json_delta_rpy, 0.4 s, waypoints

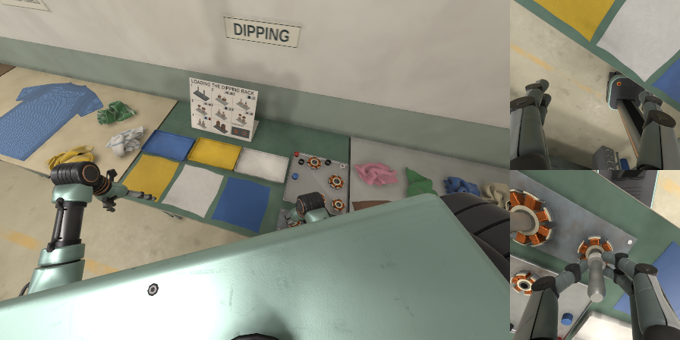R 246 -236 85, 1 0 -100, -1 100 0, 17, tips 0 -17 145, 12 17 146, -12 16 146. L 430 401 233, 0 0 -100, 0 -100 0, 126, tips 0 75 145, 12 -74 147, -12 -74 147. Base. Camera 116 -14 874, 47 -11 -88, -23 -97 0

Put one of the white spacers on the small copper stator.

{"right": {"position": {"x": 0.4, "y": -0.4, "z": -11.9}, "grip": 0.02, "thumb": {"thumb_x": 0.0, "thumb_y": 9.5, "thumb_z": -3.2}, "index": {"index_x": 0.0, "index_y": -7.9, "index_z": -2.5}, "middle": {"middle_x": 0.0, "middle_y": -6.8, "middle_z": -2.3}}, "left": {"position": {"x": 0.0, "y": 0.2, "z": -0.1}}, "base": {"forward": 0.0, "left": 0.1, "turn_left": 0.0}}
